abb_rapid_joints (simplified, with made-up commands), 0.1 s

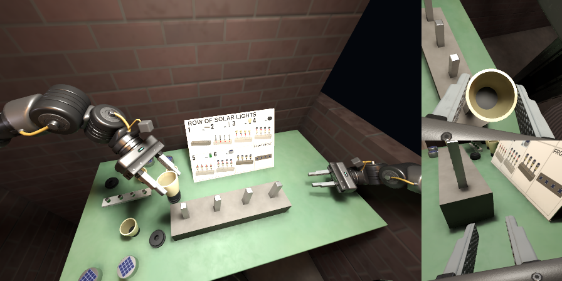R joints 69 71 -111 74 -13 71 -151, 451 -432 103, 9 94 -32, 99 -4 15, 35. L joints 88 49 -80 129 -51 34 77, 340 105 302, -40 -68 -61, -90 41 13, 54. Torso joints 703. Base. Camera 131 -1 663, 70 -1 -71, -2 -100 0
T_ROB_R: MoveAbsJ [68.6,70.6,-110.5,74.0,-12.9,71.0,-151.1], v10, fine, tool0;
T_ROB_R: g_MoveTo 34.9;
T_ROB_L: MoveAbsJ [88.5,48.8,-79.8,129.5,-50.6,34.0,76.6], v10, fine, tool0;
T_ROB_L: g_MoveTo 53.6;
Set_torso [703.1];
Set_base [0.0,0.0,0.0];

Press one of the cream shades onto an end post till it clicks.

T_ROB_L: MoveAbsJ [88.2,43.0,-82.7,132.5,-54.1,23.7,73.1], v300, fine, tool0;
T_ROB_L: g_MoveTo 43.6;
